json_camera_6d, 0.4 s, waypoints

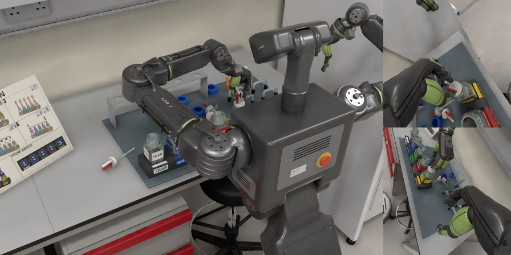R 421 -211 1526, 0 80 60, -96 -16 21, 53, tips 15 13 124, 23 81 125, 6 80 125, -10 41 66, -22 40 59. L 170 -115 1552, 1 80 60, -83 35 -44, 18, tips 15 -28 124, 24 -60 125, 7 -62 125, -10 -41 61, -21 -40 55. Base. Camera 1038, -2 -80 -60
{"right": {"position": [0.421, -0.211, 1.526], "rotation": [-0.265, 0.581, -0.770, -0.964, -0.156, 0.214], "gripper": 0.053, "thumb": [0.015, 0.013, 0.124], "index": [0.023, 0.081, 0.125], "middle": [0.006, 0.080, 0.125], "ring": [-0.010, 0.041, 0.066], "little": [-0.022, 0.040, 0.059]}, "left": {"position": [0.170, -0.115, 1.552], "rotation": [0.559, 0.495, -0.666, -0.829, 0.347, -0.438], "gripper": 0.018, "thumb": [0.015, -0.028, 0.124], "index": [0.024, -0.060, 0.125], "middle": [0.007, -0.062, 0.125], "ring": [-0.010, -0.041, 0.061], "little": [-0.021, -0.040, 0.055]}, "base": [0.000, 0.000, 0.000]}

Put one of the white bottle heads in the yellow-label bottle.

{"right": {"position": [0.421, -0.210, 1.526], "rotation": [-0.264, 0.581, -0.770, -0.964, -0.155, 0.214], "gripper": 0.053, "thumb": [0.015, 0.012, 0.125], "index": [0.023, 0.081, 0.125], "middle": [0.006, 0.080, 0.125], "ring": [-0.010, 0.041, 0.066], "little": [-0.022, 0.040, 0.058]}, "left": {"position": [0.168, -0.116, 1.553], "rotation": [0.559, 0.494, -0.666, -0.829, 0.347, -0.438], "gripper": 0.003, "thumb": [0.016, -0.032, 0.123], "index": [0.024, -0.058, 0.124], "middle": [0.007, -0.059, 0.124], "ring": [-0.010, -0.041, 0.061], "little": [-0.021, -0.040, 0.056]}, "base": [0.000, 0.000, 0.000]}
